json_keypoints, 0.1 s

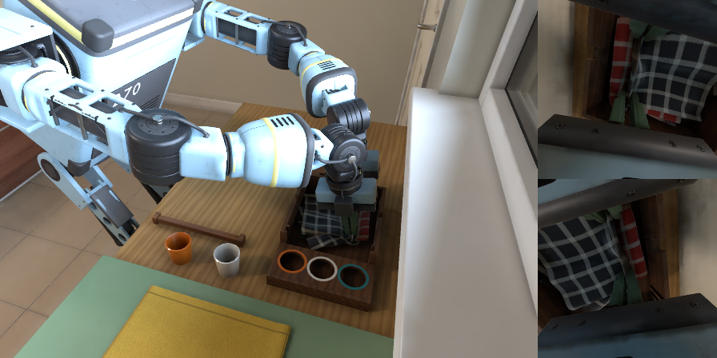R 691 -70 42, 21 9 -97, 97 12 22, 3. L 676 27 37, 23 -3 -97, -97 -13 -23, 10. Base. Camera 767 -633 605, -34 71 -62, 90 43 0
{"right": {"points": [665.5, -80.2, 159.0, 680.0, -71.4, 39.6, 701.9, -68.6, 44.7]}, "left": {"points": [648.5, 30.5, 153.9, 661.9, 24.7, 33.9, 690.5, 28.5, 40.6]}, "base": [0.0, 0.0, 0.000]}

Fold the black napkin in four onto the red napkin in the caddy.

{"right": {"points": [665.6, -80.9, 159.3, 681.7, -72.1, 40.3, 701.1, -69.7, 44.8]}, "left": {"points": [648.4, 32.1, 153.4, 663.7, 27.0, 33.7, 688.7, 30.3, 39.6]}}
